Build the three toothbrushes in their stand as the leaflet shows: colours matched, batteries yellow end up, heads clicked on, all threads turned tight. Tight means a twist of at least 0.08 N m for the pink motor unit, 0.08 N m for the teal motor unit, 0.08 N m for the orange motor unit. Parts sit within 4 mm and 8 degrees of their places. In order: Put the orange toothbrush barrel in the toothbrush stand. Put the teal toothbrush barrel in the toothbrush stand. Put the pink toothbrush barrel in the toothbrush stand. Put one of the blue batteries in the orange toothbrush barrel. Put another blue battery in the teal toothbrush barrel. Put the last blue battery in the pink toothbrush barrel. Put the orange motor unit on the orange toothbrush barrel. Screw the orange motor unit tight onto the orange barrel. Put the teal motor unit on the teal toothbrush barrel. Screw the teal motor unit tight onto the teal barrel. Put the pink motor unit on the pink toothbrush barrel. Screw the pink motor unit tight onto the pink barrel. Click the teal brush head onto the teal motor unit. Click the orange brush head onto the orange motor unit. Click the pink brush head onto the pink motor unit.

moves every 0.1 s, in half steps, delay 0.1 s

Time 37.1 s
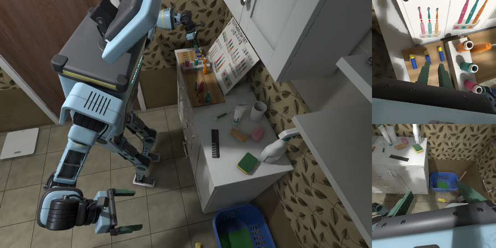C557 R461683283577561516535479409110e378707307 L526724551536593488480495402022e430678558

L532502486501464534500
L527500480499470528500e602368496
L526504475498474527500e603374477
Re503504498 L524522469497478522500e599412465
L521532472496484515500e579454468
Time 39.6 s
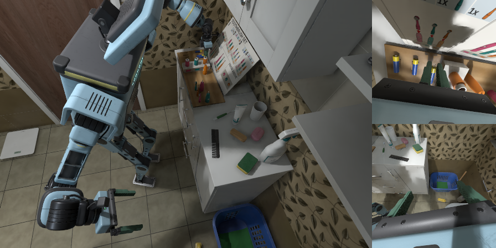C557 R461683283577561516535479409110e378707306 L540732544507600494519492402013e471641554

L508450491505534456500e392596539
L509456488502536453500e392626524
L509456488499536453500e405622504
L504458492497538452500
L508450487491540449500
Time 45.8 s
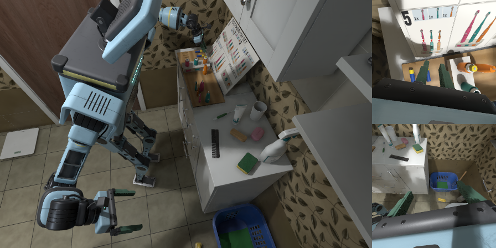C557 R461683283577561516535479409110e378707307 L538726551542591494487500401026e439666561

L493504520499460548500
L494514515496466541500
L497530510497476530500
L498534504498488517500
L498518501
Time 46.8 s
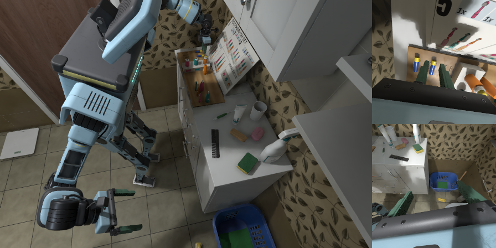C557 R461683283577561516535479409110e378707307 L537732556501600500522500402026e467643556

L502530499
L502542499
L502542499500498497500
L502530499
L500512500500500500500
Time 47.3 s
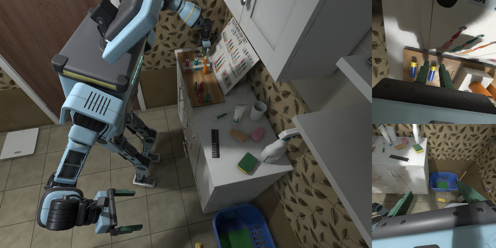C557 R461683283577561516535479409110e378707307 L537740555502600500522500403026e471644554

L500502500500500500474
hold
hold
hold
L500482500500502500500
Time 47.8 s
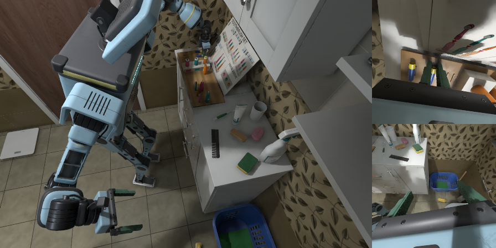C557 R461683283577561516535479409110e378707307 L537742555502600500523500403013e472645554

L499450498500504497500
L496436495502512486500e427516533
L493448488503526470500
L495462476503536458500
L498466471501540452500e376616516
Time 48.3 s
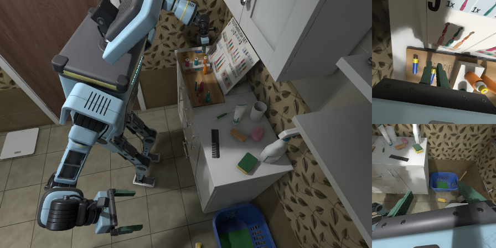C557 R461683283577561516535479409110e378707306 L536731554513599501512499401013e457649560

L496466471497542450500e388608497
L492462473494542449500e395596484
L493460470490542450500e409582476
L490462467485542451500e426570471
L487462467482540453500
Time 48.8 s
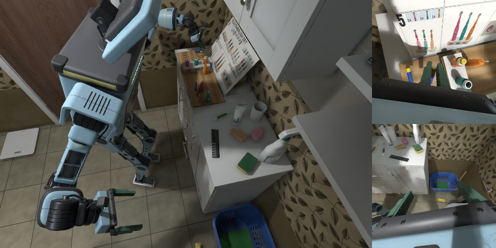C557 R461683283578561516535479409110e378707306 L535721546554583485474499404013e429677559

L487460467478540454500
L485462466475542456500
L483464468471542459500
L482466466468542461500
L479470466465542464500
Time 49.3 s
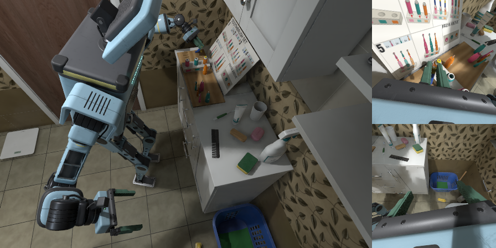C557 R461683283577561516535479409110e378707307 L531710537569549447439499421013e419694549

L477474467465542467500
L477480470463540471500
L479496476468534477500
L485516484476524485500
L492520489487514492500
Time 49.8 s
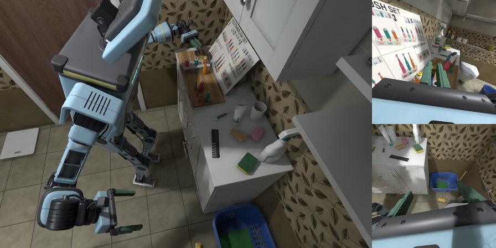C557 R461683283577561516535479409110e378707306 L525705529552507415415500448013e427706542

L496512495495506496500
hold
hold
hold
L495502486500500503500
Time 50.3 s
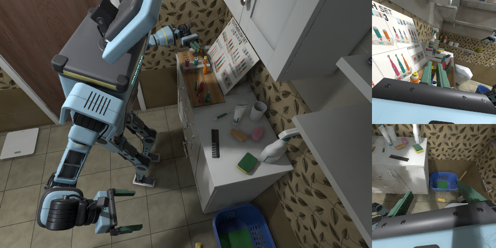C557 R461683283577561516535479409110e378707306 L524708527546500411411500454013e430708540

L490506473
L492508476501500502500
L496510488501500502500
L499512496
L499514498
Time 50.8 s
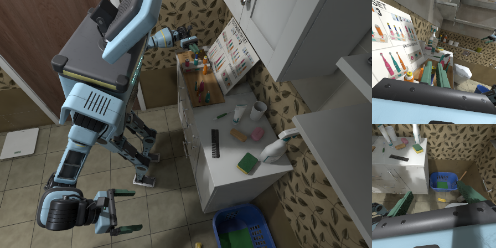C557 R461683283577561516535479409110e378707306 L522710523546501411411499454013e427709539

L500508500
hold
hold
L500512500
L500524500
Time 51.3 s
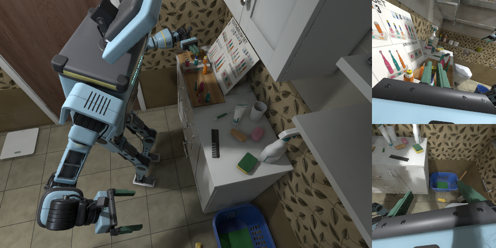C557 R461683283577561516535479409110e378707306 L523711523546501411411499454013e427710538

L500528500
L500528500
L500528500
L500526500
L500516500
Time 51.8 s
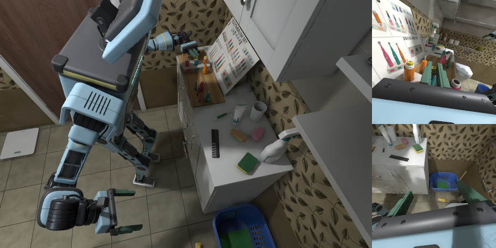C557 R461683283577561516535479409110e378707306 L523719523546501411411499454013e429711537

hold
hold
L500504500500500500513
hold
L500504500501500502500
hold
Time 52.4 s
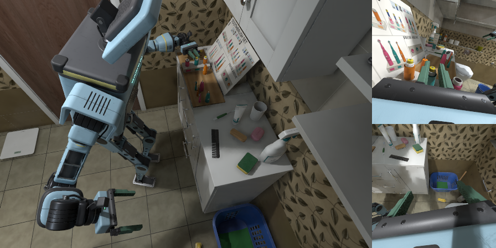C557 R461683283577561516535479409110e378707307 L523720523546500411411499454025e429712536

L496502505
L489490528505496504500
L486482551509492506500
L497488555520480513500
L515504546531468521500
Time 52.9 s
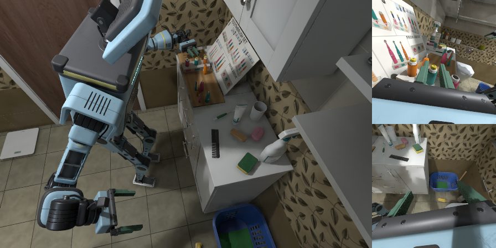C557 R461683283577561516535479409110e378707307 L521718528549504413413499451026e427709538

L524512542539462528500e458466521
L525514544539460531500e464460525
L525514546535458533500
L524516545532458536500
L521514544529460538500
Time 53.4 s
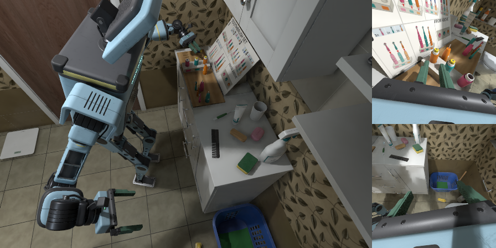C557 R461683283577561516535479409110e378707307 L526721541568545441435498424026e417699546

L518514544526460541500
L515514544521458544500
L514514545519458546500
L514512545516458548500
L513510543512458549500
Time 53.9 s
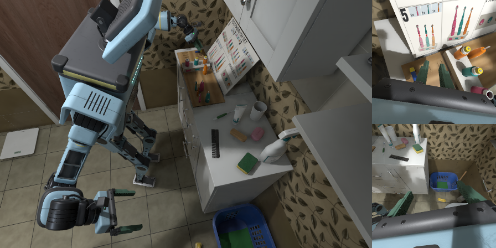C557 R461683283577561516535479409110e378707306 L531724553557579480468499405026e423678557

L510510543509458548500
L507510540505458549500
L507508535502460549500
L507508532499462546500
L504522525498472534500
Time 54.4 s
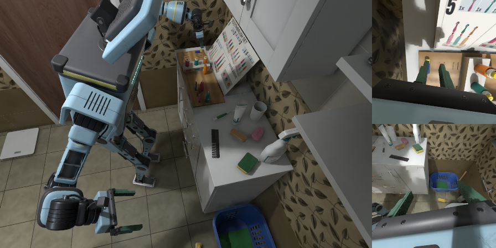C557 R461683283577561516535479409110e378707306 L534727564519598500507499400026e448657562

L504534515497482522500
L500526507
hold
hold
hold
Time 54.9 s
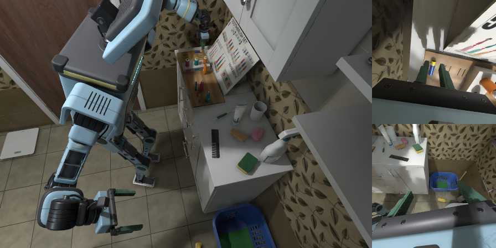C557 R461683283577561516535479409110e378707306 L534732568501600500522500402026e464647558

L500520500
L500540500
L500546500
L502536499
L500522500
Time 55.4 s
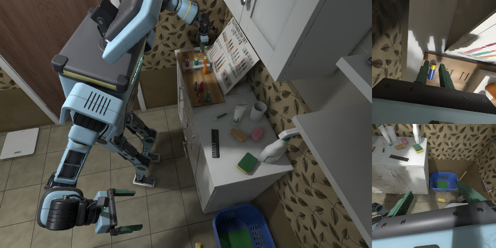C557 R461683283577561516535479409110e378707306 L534739568501600500522500402026e467647556

L500508500500500500474
L500500500
hold
hold
L500494500
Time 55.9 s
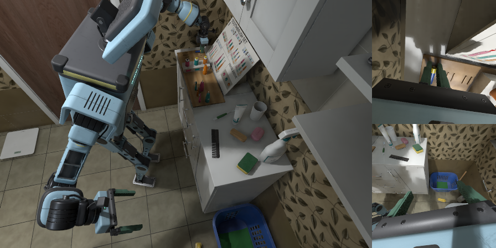C557 R461683283577561516535479409110e378707306 L534741568501600500522500402013e469647556

L499466498500500497500
L496440495501506492500
L490444483503518478500
L483464468503532465500e372590529
L483474458502538453500e364614512
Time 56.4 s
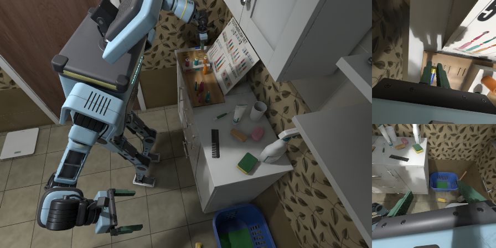C557 R461683283577561516535479409110e378707307 L533732566509600501516499401013e456651560

L482472456499540448500e371602495
L479470456494542449500e383590481
L478468454493542450500
L477468452488542451500
L475468451484542452500
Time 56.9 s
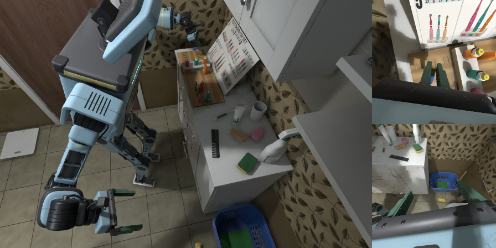C557 R461683283577561516535479409110e378707306 L528724554550586488478499402013e423677558

L474468449478542454500
L473466448476542455500
L470466447473542458500
L469466449470542460500
L467464450467542463500
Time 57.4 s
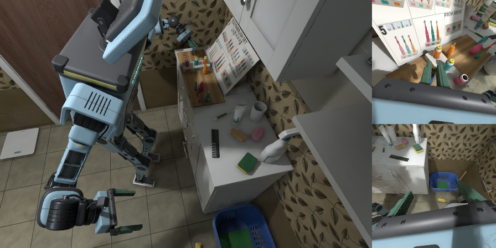C557 R461683283577561516535479409110e378707306 L521715540569553451442499418013e409695546

L463464451463542465500
L462466453461542469500
L465472457464540475500
L473492468471530482500
L482512479482520489500
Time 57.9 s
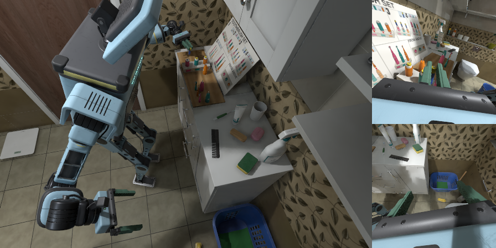C557 R461683283577561516535479409110e378707306 L511706527554510416416499446013e413707538

L490512490491510494500
L496506495
hold
L500500500
L500500500
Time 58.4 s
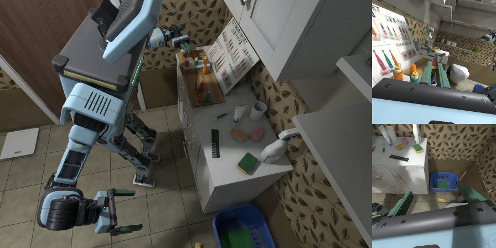C557 R461683283577561516535479409110e378707306 L509708524546500411411500454013e416710536

L498504487501500502500
L492508473503500500500
L492510476503500500500
L496510488
L499512496
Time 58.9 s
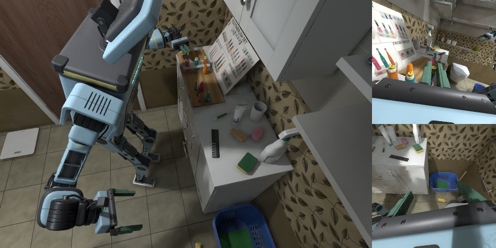C557 R461683283577561516535479409110e378707306 L507709520546501411411500454013e413711534

L500512500
L500508500
hold
hold
hold
L500512500
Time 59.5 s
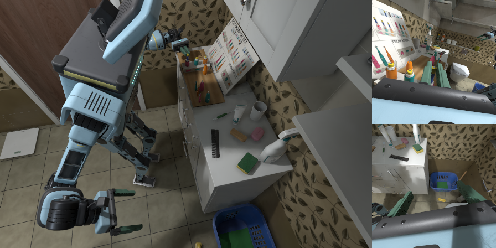C557 R461683283577561516535479409110e378707306 L507711520546501411411500454013e413711533

L500524500
L500528500
L500528500
L500528500
L500526500
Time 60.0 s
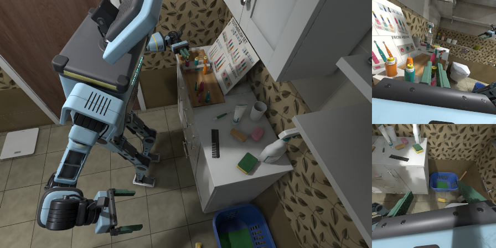C557 R461683283577561516535479409110e378707306 L507717519546501411411500454013e414713532

L500516500
hold
hold
L500500500500500500500
hold
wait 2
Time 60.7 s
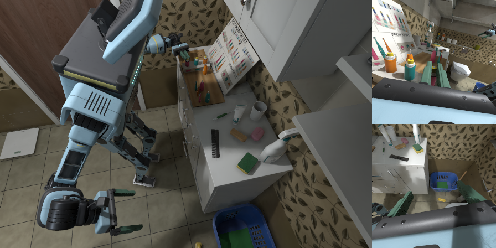C557 R461683283577561516535479409110e378707306 L507720520546500411411500454013e415714531

L500500500500500500513
hold
hold
hold
L496498505
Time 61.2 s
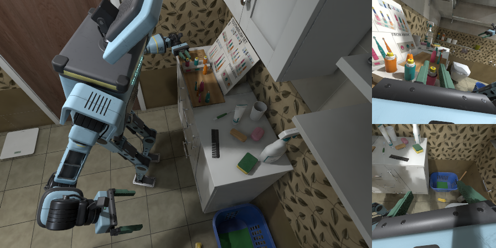C557 R461683283577561516535479409110e378707306 L507720520546500411411500454026e415714531

L492492519501500502500
L486486528
L484484529
L488486524
L494492512
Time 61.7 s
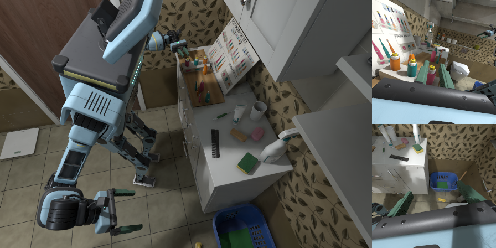C557 R461683283577561516535479409110e378707306 L504717525546501411411500454026e414711533

L498498504
hold
hold
L502500499
L504500495 B500501501
L504500492500502500500 B500502503
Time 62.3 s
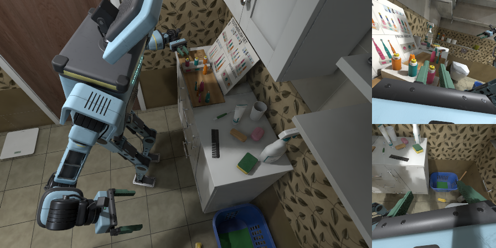C557 R461683283577561516535479409110e378707306 L504717526546501411411500454026e413711534

L507500490 B500502505
L510500487500502500500 B500503506
L511502482500504500500 B499504508
L512502479500504500500 B499505510
L515500476500504500500 B500506511
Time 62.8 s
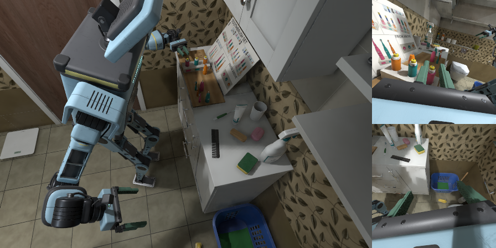C557 R464683285577561518537479410110e380707307 L504717526546501411411500454026e413711535

L517500472500504500500 B500507512
L521500469500506500500 B499507514
L521500464500506500500 B499508516
L521498462500506500500 B499509517
L523502460500506500500 B499510518
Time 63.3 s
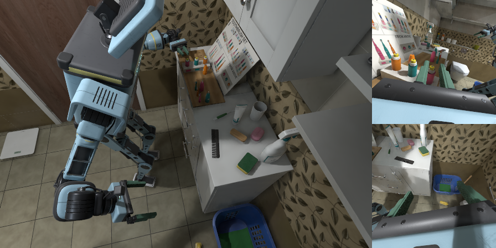C557 R471683292576561522542479412110e386707309 L504716526546501411411500454026e411713538

L527502460500508500500 B499510519
L527500457500508500500 B499510520
L529498453500508500500 B499511521
L530500450500508500500 B499512522
L530502450500508500500 B499512522
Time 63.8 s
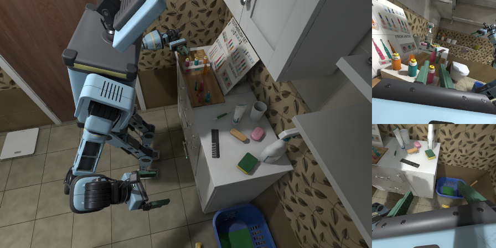C557 R480683302574561528549479415110e394707313 L504716526546501411411500454026e408715543

L530500450500508500500 B499512523
L532500446500510500500 B499512524
L532500446500510500500 B499513524
L532500446500510500500 B498513524
L533500447500508500500 B498513524
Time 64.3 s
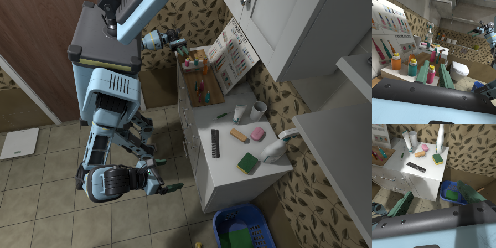C557 R491683315571561534556479420110e404707318 L504717526546501411411500454026e406718548

L532500446500508500500 B499513524
L533500445500510500500 B499513524
L535500446500510500500 B499512524
L533500447500508500500 B499512524
L530500447500508500500 B499512524
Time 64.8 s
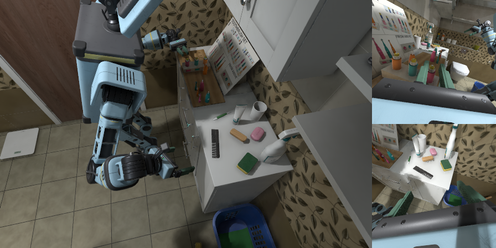C557 R500683330568561540563479425110e413707324 L504717527546501411411500454026e405721552

L530500450500508500500 B498512523
L529502453500508500500 B498512522
L529500453500508500500 B499512521
L528500454500508500500 B499511521
L527500457500508500500 B499510520
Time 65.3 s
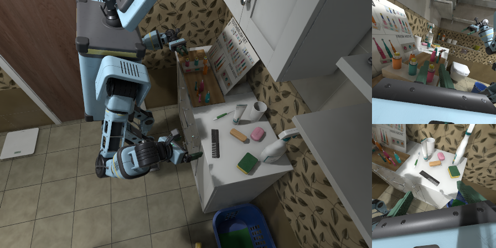C557 R507683343564561546569479431110e421707331 L503717527547501412412500453026e403723555

L524500459501508502500 B499509519
L523500460501506502500 B499509517
L522500466500506500500 B499509516
L520500470 B500508514
L518500471500504500500 B500507513
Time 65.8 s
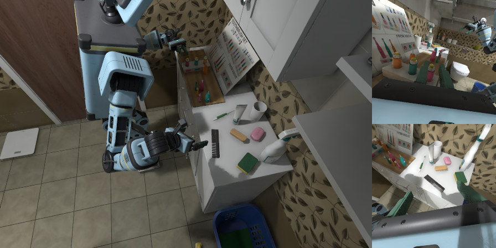C557 R512683355561561550574479436110e427707336 L503717528547501412412499453026e403724557

L517500472502506499500 B500506512
L515500476 B499505511
L511500482500502500500 B499504509
L508500484500502500500 B500504507
L508500487500502500500 B500503505
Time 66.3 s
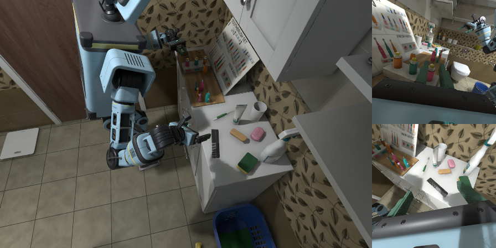C557 R515683361559561553576479439110e431707340 L503717528547501412412500453026e402725557

L507500492 B500502504
hold
L500500497500502500500
hold
hold
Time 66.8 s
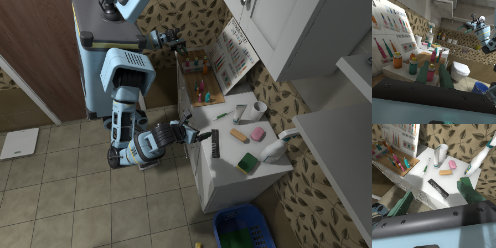C557 R515683363558561553577479439110e432707341 L503717528547501412412500453026e402725558

hold
hold
Re513510508
Re528520517
Re534524519
Re528518514
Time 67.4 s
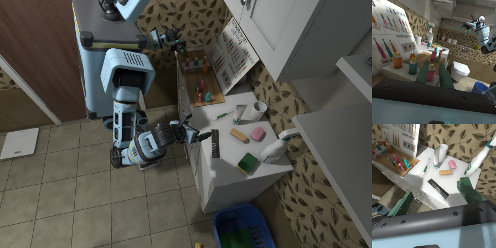C557 R515683363559561553577479439110e435709343 L503717528547501412412500453026e402724558

hold
R500498500
hold
hold
hold
Re512506509
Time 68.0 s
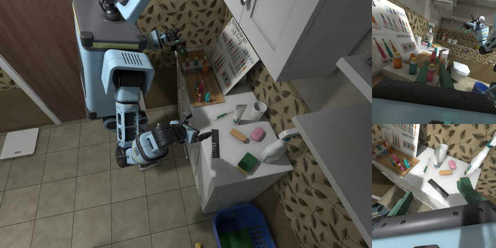C557 R515683363559561553577479439110e439711345 L503717528547501412412500453026e403725558

Re525514516
Re532516519
R501502502500500500460e529514516 L501502502500500500514
R503504520497496502460e508502501 L517500520504500502500
R505508544495492506460e487486482 L539504541508500504500
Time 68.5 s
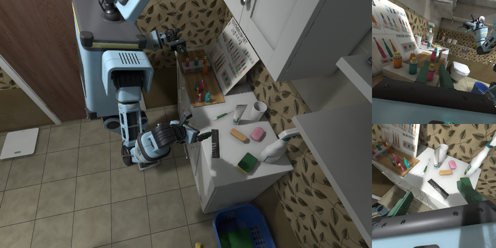C557 R515683363559561553577479439108e444715348 L503717528547501412412500453028e403725558

R508516574492488509460e481474472 L564512552512500506500
R512522599490484513461 L585526549516500508500
R514524615488480514500 L592532526516500508500
R514526622485478514500 L590538500513500508500
R514526625484476512500 L574538482512500506500
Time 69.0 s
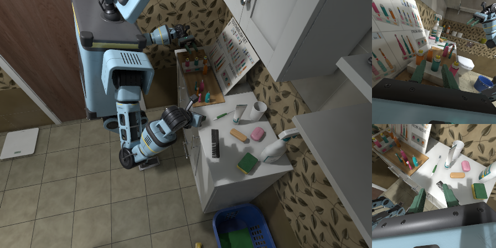C557 R518687384545571554586482451040e446708342 L521721538546513412411500454040e422716563

R514524622486476511500 L554530479511500504500
R511522604487480510500 L529518486
R508518584488484507500 L511508494
R508514574489486506500
R507512565491488504500
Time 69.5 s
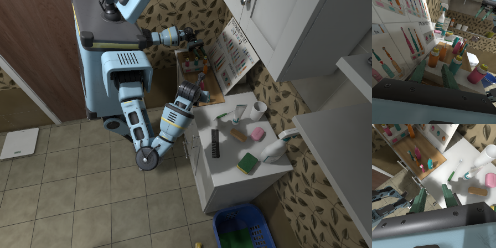C557 R521694414527582550595486471040e468691334 L533728534545521413411500454040e435711560

R507510552494490505500
R508508544495492504500e554458512
R509508541494492502500
R507506542494492502500
R507506545494490502500
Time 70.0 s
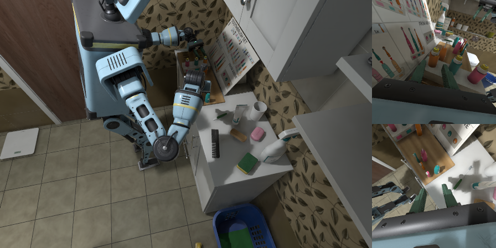C557 R523698428519587545597488481040e485677336 L533728534545521413411500454040e435711560

R510512563491488504500
R513518583486484505500
R516520601482480503500
R516522611481478504500e575520636
R516524618480476503500e570490633
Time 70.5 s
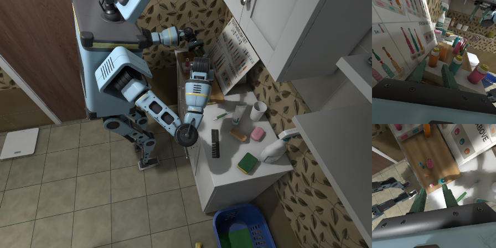C557 R526702447510592538599491495040e504689361 L533728534545521413411500454040e434711560

R516524618478476501500e564466625
R518526617478476501500e553456623
R519526618480476500500e539454628
R522524619480476500500
R521524617479476498500
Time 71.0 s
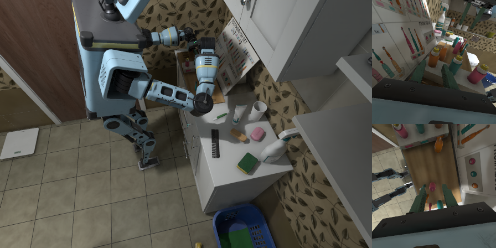C557 R531708479501598519598495519040e520681397 L533728534545521413411500454040e435711560

R520524613480478497500
R519520598485480496500
R517516575489484498500
R511510552493490498500
R507508530496494498500
